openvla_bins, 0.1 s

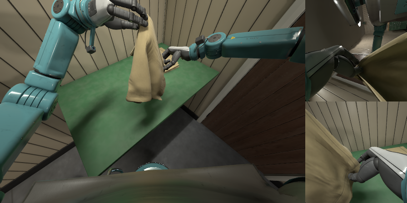R 36 -165 474, -74 62 26, -44 -73 52, 16, tips 15 24 124, 16 66 125, 6 44 75. L -29 -217 277, 94 3 33, -32 -18 93, 1, tips 20 -37 124, 22 -55 126, 4 -51 126. Base. Head -4 54. Camera 551, 0 -58 -81

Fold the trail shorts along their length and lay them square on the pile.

128 128 128 128 128 128 29 128 129 128 128 126 128 128 128 128 128 128 128 128 128 128 0 128 128 128 128 128 128 128 128 128 128 128 128 128 128
